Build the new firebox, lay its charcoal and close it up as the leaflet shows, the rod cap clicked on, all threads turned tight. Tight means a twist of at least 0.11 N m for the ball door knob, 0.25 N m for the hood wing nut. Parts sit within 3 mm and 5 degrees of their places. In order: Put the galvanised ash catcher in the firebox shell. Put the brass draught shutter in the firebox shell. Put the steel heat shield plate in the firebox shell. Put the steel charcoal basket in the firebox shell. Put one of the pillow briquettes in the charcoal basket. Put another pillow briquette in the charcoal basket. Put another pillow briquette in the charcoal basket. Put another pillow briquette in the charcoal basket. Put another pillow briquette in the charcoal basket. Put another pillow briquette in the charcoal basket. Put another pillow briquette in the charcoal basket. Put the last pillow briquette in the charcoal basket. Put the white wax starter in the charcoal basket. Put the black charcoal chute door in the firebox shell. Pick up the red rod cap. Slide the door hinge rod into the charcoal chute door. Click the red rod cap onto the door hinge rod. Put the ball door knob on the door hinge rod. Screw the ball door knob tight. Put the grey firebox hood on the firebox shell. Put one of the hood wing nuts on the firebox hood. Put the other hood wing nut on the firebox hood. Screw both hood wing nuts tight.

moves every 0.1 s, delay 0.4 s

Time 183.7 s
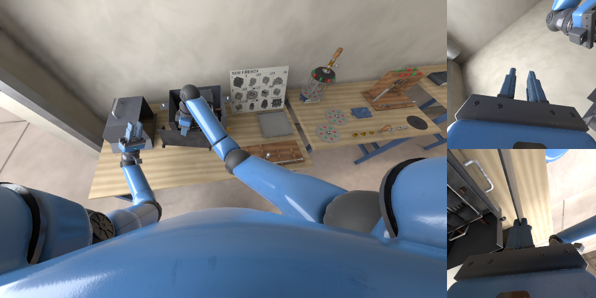C562 R454660357471595488498487401003e516625301 L409626349541421545553561559025e432649262

hold
hold
hold
R500494503
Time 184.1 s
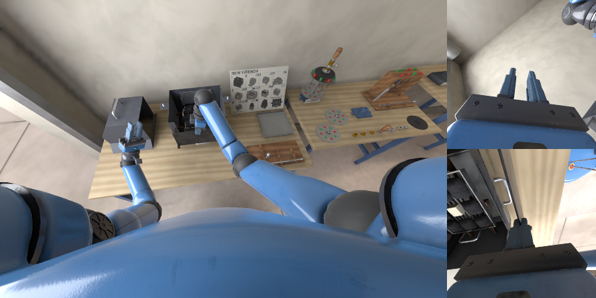C562 R467667365475597496514500401003e522629301 L409626349541421545552561559025e431649262

R500494508500499501500
R499494512
R498496513
R497496517
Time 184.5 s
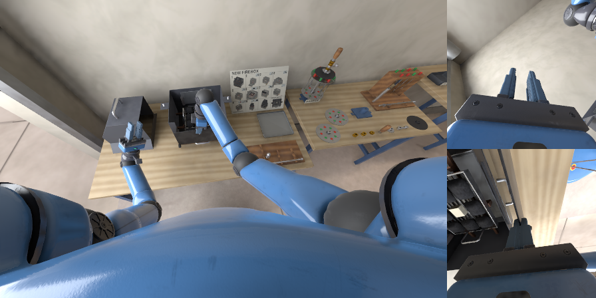C562 R468668366475597496514500401003e523628302 L409626349541421545553561559025e432649262

R498496520
R498495520
R498496518
R499496513
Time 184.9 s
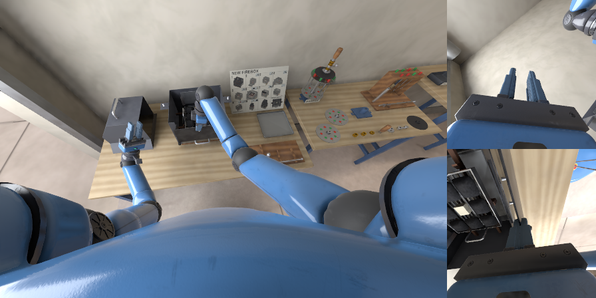C562 R467667371474596496515500401003e521625305 L409626349541421545552561559025e432649262

R499496508
R500498504
R500499501501500500513
R500499500
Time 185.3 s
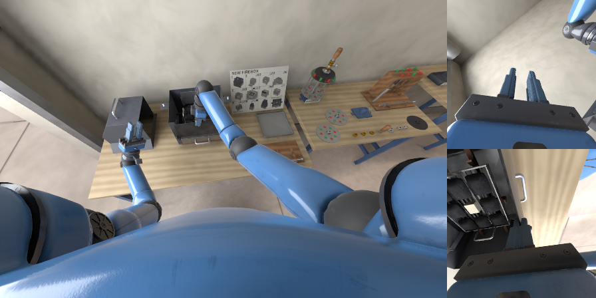C562 R465668380474596496515499401003e519616313 L409626349541421545552561559025e432649262

hold
hold
hold
hold
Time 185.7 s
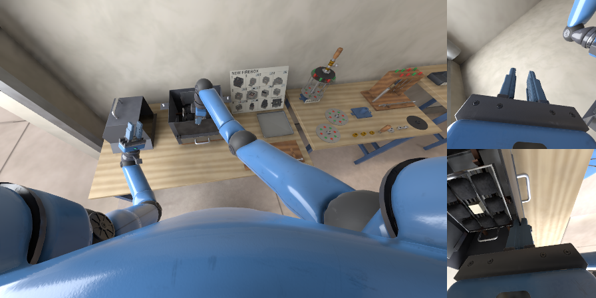C562 R465668383474597496515500401003e518613315 L409626349541421545552561559025e432649262

hold
hold
hold
hold
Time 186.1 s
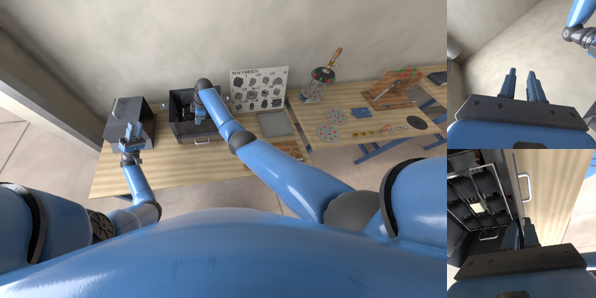C562 R465668384474597497515501401016e518613315 L409626349541421545552561559025e431649262

hold
R500500500
R500501500
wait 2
R500499500
hold
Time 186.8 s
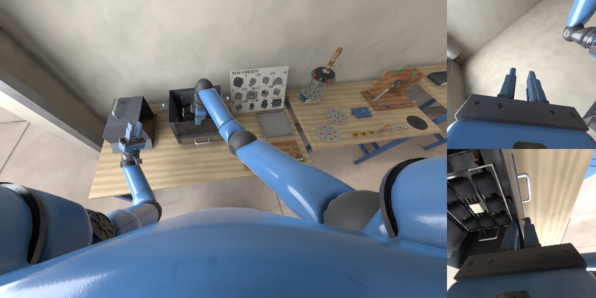C562 R465668383474597496515500401016e518613315 L409626349541421545552561559025e431649262

R500493500 L508501502500500503500
R500481500 L523504505501500509500
R502473500 L539508508502500516500
R507472501500501500500 L554512510502501522500
R518478502500503500500 L562517510503502525500
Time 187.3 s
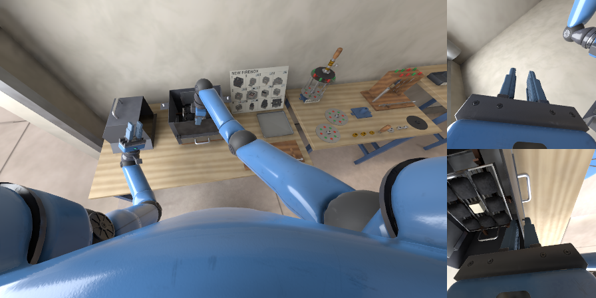C562 R465668383474597496515500401016e518613315 L409626349542421545552562559025e431649262

R532486503500505501500 L564521508505503526500
R544494503500507501500 L564524506505504527500
R552499502501509501500 L563527503505504527500
R556501500502510501500 L561530501506505527500
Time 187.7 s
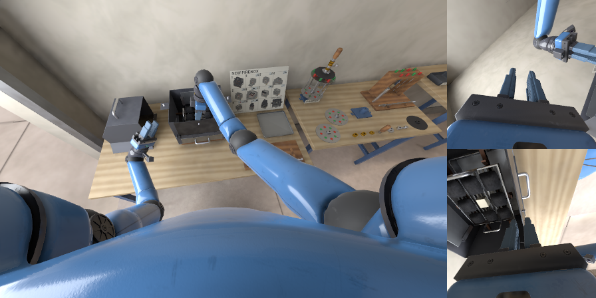C561 R467657384474597497514501401016e519612316 L428631353562434543535572561025e434649263

R557502498502510501500 L559532499506506527500
R556502497504509501500 L557535497505507527500
R556502496506509501500 L555538495505507526500
R555501497507510500500 L552540495505507526500
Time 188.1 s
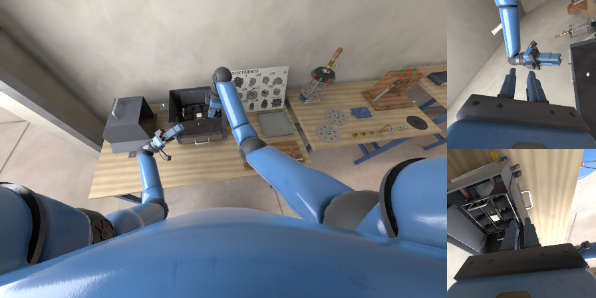C562 R487655385472596502502502400016e529621313 L456642355585460534509575566025e437650263

R553500499509510500500 L550542494505507527500
R546499500510509500500 L547543494505506527500
R535498501510507500500 L545544494506506526500
R521497501507504500500 L543544494507505526500
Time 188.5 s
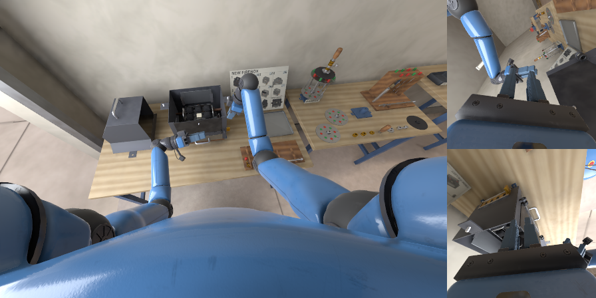C562 R513655383472595513487510401016e542632306 L481658354597495522487568572025e441650264

R508499501 L541543495508504526500
L540542496510503525500
R500500500 L540541497512502524500
L541539499514501522500
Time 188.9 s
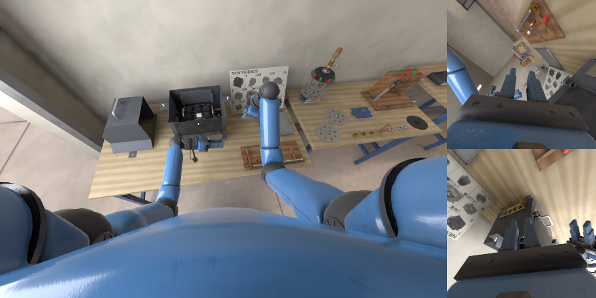C561 R531655384474592530475524406016e550639297 L502677352594532514471552580025e446650264

L543537500516501519500
L539532500514501514500
L529526501510500508500
R499500500 L516518502505500504500
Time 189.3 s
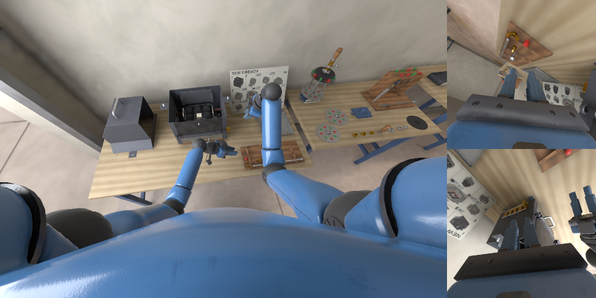C562 R532655384474591531474525407016e552640295 L521696350577562518460525588025e452650263

L506508501
hold
hold
hold
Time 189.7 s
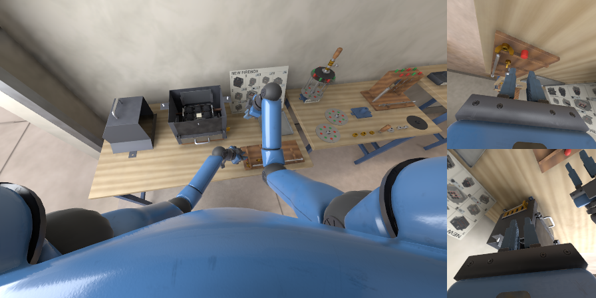C561 R532655384474591531474525407016e551640296 L535709350565570529459501591025e459649265

hold
hold
L499500502
hold
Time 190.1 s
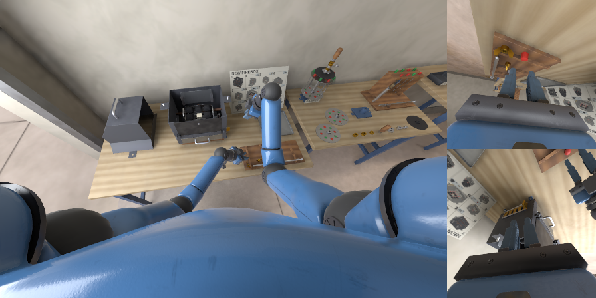C562 R532655384474591531474525407016e552640296 L537710350565570529459500591025e460649266

hold
hold
L503509502
L507518504
L508518504
